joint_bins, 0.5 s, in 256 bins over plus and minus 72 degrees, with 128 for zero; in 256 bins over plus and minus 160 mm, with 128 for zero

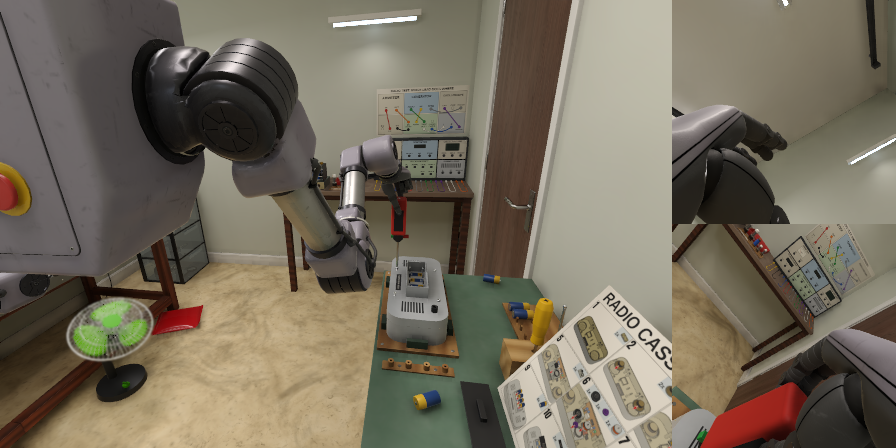R joints 27 13 97 -3 -77 -3, 616 -404 290, 14 -29 -95, 99 -4 16, 36, tips 14 21 124, 23 71 125, 5 72 125, -12 43 56, -28 40 51. L joints -52 10 140 10 30 0, 311 270 381, 98 -14 -16, -17 -4 -98, 96, tips 15 12 123, 26 -105 124, 5 -106 125, -16 -106 122, -40 -102 103. Torso joints 587. Base. Camera -322 -375 590, 92 15 -35, 15 -99 -4

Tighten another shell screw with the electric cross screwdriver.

127 128 127 128 129 128 56 128 128 128 128 128 128 128 128 128 128 128 128 128 128 128 128 128 128 128 128 128 255 128 128 128 128 128 128 128 128 128 128 128 128 128 128 128 128 128 128 128
